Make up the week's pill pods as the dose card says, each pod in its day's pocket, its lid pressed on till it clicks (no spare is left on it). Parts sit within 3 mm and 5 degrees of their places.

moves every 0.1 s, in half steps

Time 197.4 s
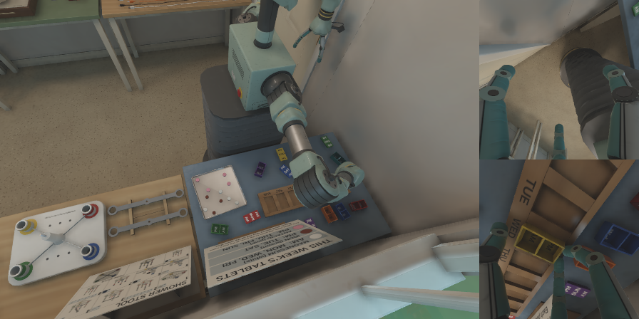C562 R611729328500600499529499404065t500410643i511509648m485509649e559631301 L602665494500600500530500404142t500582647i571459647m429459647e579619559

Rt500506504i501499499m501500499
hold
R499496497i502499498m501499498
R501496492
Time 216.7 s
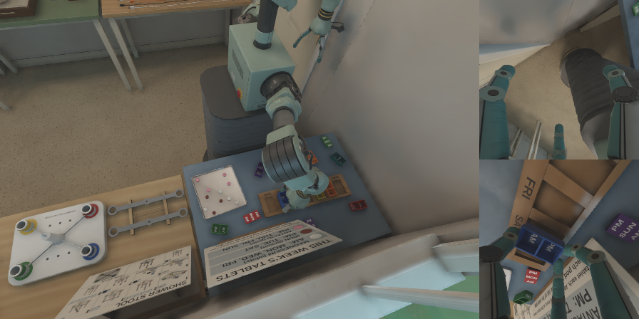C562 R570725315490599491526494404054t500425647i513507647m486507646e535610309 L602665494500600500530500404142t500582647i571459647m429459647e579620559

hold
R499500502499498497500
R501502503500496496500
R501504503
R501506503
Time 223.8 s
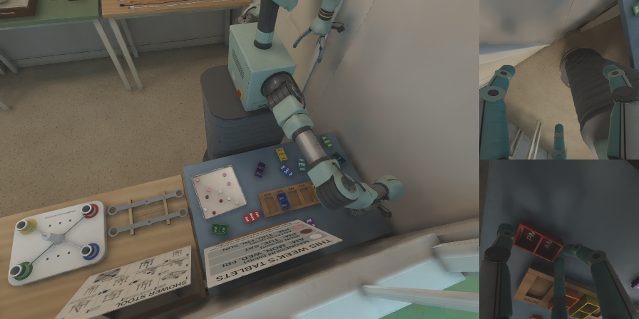C562 R646732318500600500403500475062t500415646i514508647m487508647e582646304 L602665494500600500530500404142t500582647i571459647m429459647e579620559

hold
hold
hold
Rt500504499
hold
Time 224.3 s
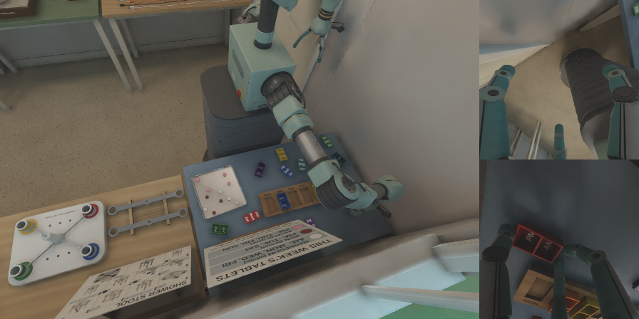C562 R646733318500600500403500475061t500416647i514508647m487508647e582647304 L602665494500600500530500404142t500582647i571459647m429459647e579620559

Rt500506500
Rt500513501
Rt500515501
Rt500517500
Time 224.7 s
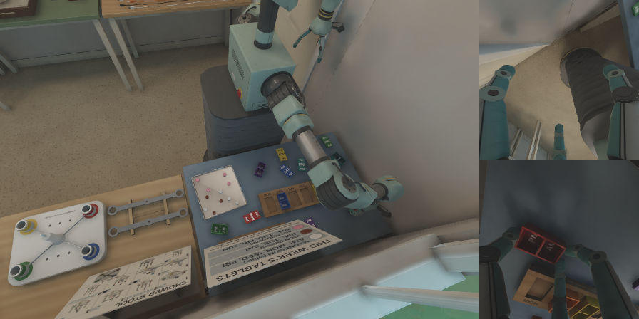C562 R646733318500600500403500475055t500427646i513510647m487510647e582647304 L602665494500600500530500404142t500582647i571459647m429459647e579620559

Rt500518498i500498499m500497499
Rt500519499i500494499m500494498
Ri499490498m500490497
Rt500516504i499485497m500485496
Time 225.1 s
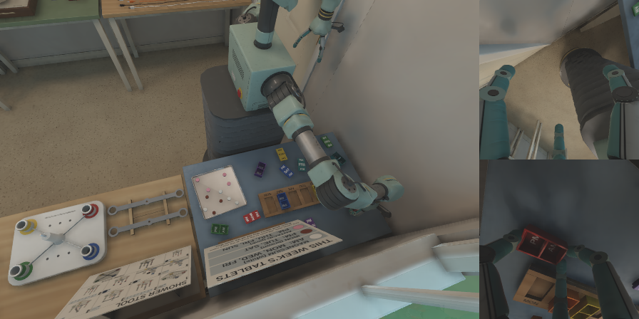C562 R646733318500600500403500475054t500432644i513513647m486512647e582647304 L602665494500600500530500404142t500582647i571459647m429459647e579620559

Rt500514506i499481495m500481494
Rt500514507i497480494m502481494
hold
hold
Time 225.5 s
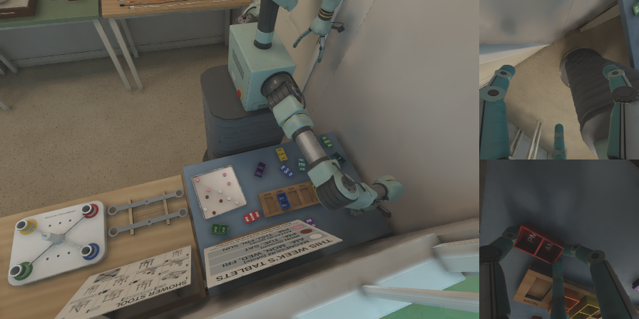C562 R646733318500600500403500475054t500424647i512506646m486505646e582647304 L602665494500600500530500404142t500582647i571459647m429459647e579620559

R497488501
R497476503500504500500
R497450507501510498500
R492428516501522498500
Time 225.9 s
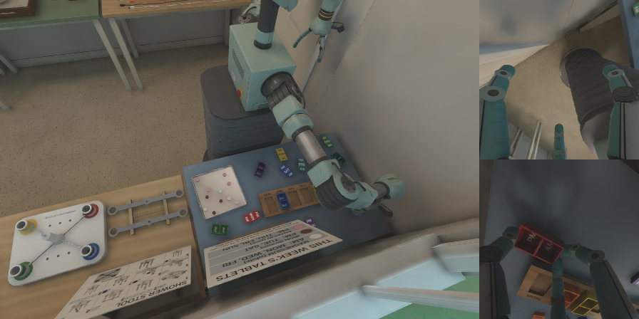C562 R646729318500600500402500478054t500424647i513505646m486505646e581646304 L602665494500600500530500404142t500582647i571459647m429459647e579620559

R485424533501546496500
R478434552503572497500
R473456571508598497500
R469476582510614497500
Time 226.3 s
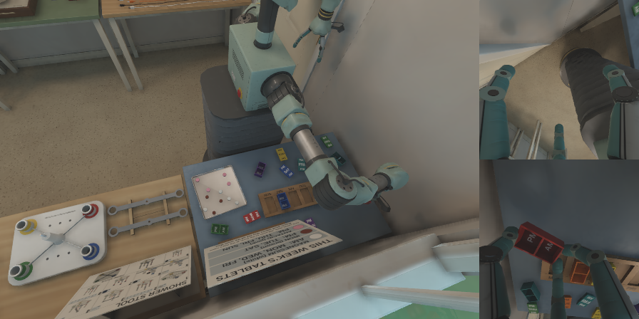C562 R643719327503600502402502517054t500424647i513505646m486505646e577642303 L602665494500600500530500404142t500582647i571459647m429459647e579620559

R468488590512624496500
R465494592513628499500
R466500590515626499500e498508499
R467506586515620499500e501514498
